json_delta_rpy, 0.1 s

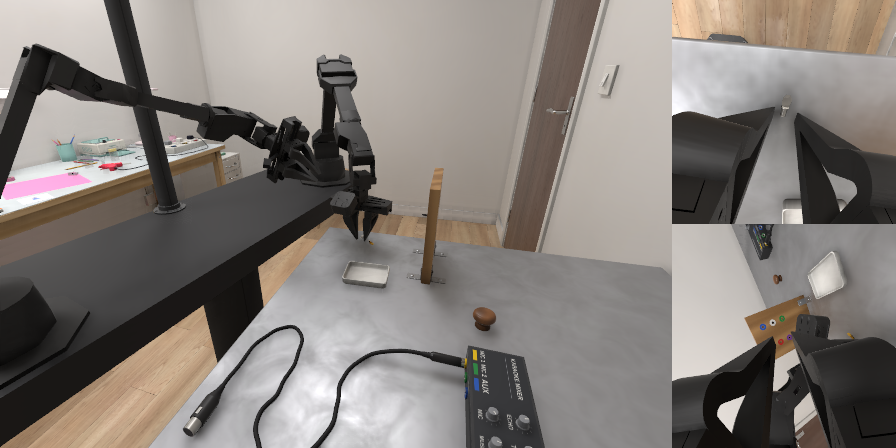R 308 21 999, 89 -1 -46, -46 4 -89, 16. L 361 135 812, 0 -1 -100, 100 1 0, 21. Camera 683 -535 1188, -46 78 -42, 87 50 -3

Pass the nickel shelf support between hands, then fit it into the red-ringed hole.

{"left": {"grip": 0.22}}
